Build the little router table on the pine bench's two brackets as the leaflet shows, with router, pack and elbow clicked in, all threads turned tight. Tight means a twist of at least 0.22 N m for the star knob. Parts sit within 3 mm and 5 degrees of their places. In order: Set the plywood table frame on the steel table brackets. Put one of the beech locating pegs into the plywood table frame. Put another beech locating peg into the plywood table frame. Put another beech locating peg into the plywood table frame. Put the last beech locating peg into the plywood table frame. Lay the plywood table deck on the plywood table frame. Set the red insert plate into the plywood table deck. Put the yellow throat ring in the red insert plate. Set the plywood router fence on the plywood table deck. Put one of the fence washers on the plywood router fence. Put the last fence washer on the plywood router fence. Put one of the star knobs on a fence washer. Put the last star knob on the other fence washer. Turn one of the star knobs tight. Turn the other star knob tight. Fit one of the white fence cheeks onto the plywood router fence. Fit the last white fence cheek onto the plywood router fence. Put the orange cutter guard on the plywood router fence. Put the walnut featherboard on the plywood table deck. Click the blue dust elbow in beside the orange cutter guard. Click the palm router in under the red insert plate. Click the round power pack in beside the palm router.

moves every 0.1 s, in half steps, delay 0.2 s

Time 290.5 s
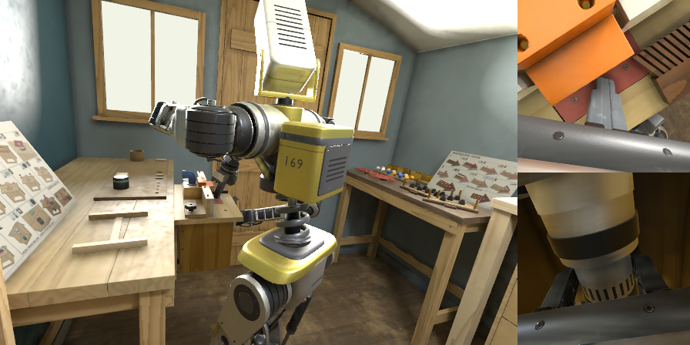C514 R453616488409501459459500591057e559584479 L466591494469594516544499590000e436513438

R500470500
R500470500
hold
hold
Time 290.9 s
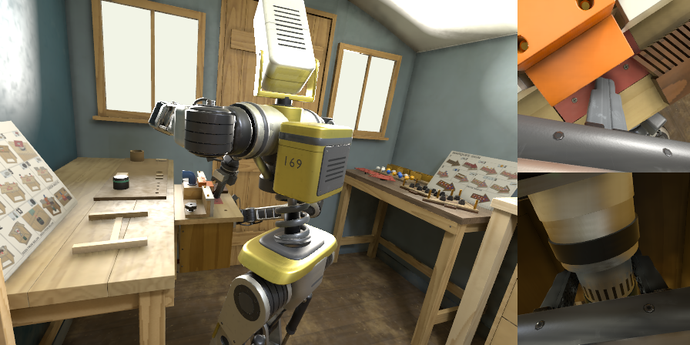C514 R453616488409503459459500591057e561584479 L467591494470594516544499590000e436513438

R497476501
R497484501
R497492501
R499498502
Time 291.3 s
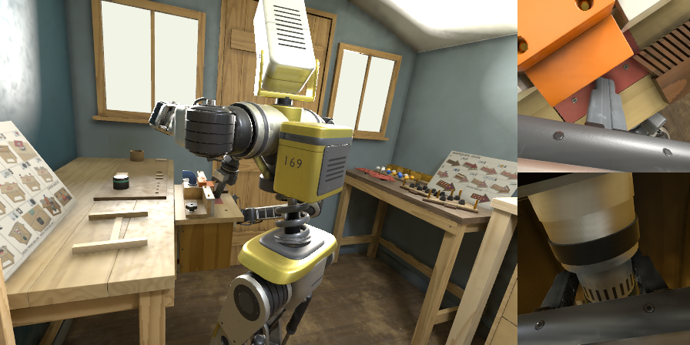C514 R453616488409502459459500591057e560584479 L467591494470594516544499590000e436513438

R499500502
hold
hold
R500500500499500502500
R500502500500500500500
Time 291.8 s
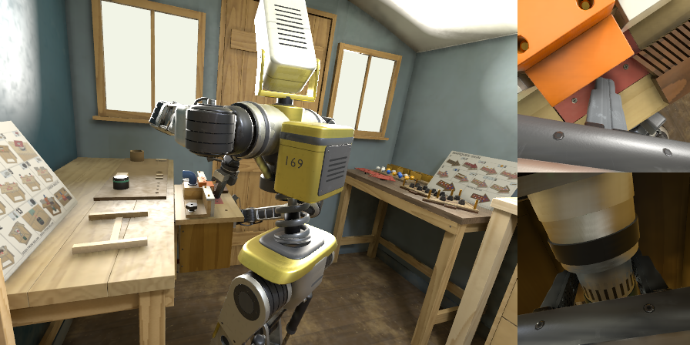C514 R453616488409502459459500591057e560584479 L467591494469594517544499590000e436513438

hold
R501502498501500498500
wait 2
R500504500501500498522 L496494499
L503464499499500497500
L527434507505496485500
L550424515513492468500e482470485
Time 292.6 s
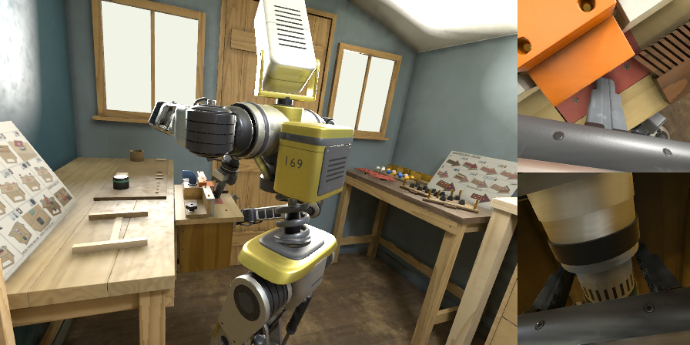C514 R453616488409502459459500591079e560584479 L467588494470594516544499590000e435511437

R500502500500500500500 L544420526521484458500
R506502502 L524418536524476453500
R528500512e522494510 L483422537525470458500
R555498525 L444432534521468469500
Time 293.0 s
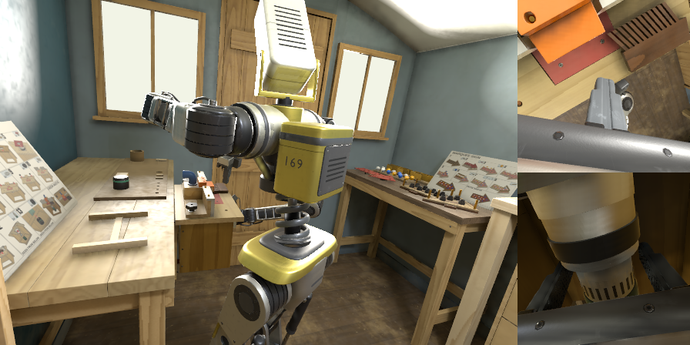C514 R454616488409502459459500591079e560584479 L475571499495596527530476592000e429507432

R575498534 L416448524515468482500
R584498537 L402464515510470491540
R575496534 L394478508505474498540e471488461
R557498526 L392486501499478504540e478490467
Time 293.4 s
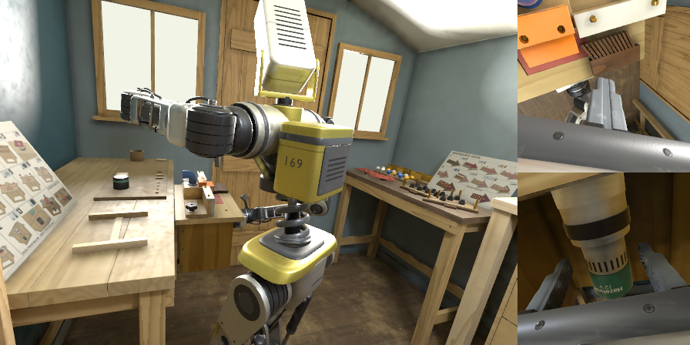C514 R468616495409502459459500591079e571581481 L459559504502592538503462592000e419507422

R529498514 L389494496494482511540e485488476
R509500505 L389500490489484513538
L389504485483490518500
L388504481478496522500
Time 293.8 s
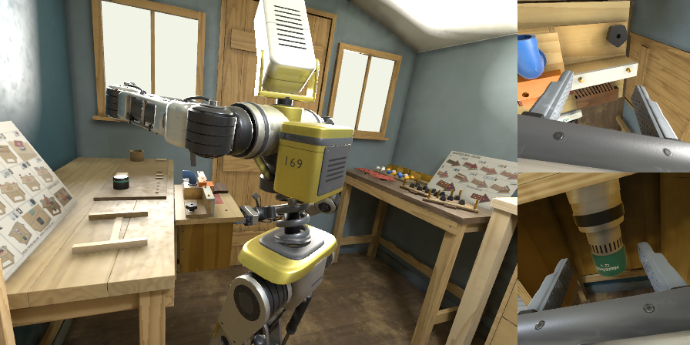C514 R476615498409502459459500591079e576579482 L435557504492593535492465593078e416504417

L390504477470502526500
L389504472466506526500
L390502471464510526500
L390498469464516524500e519492525
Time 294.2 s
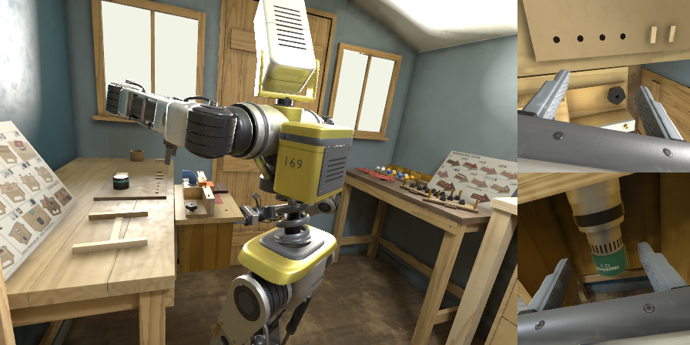C514 R476615498409502459459500591079e576579482 L411558499475596515497484599078e418503419

L395500468469518517500e514500520
L398506469476518509500e509510516
L408524473488518498500
L420538481499516489500
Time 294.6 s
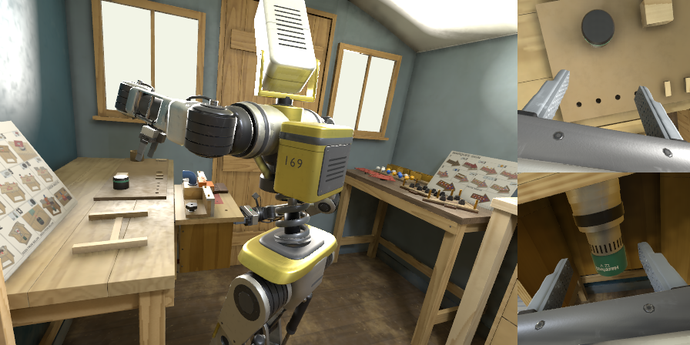C514 R476615498409502459459500591079e576579482 L388559492464593497510507599078e421503423

L443548489509512486500
L467546497513508487500
L485528501511504491500
hold
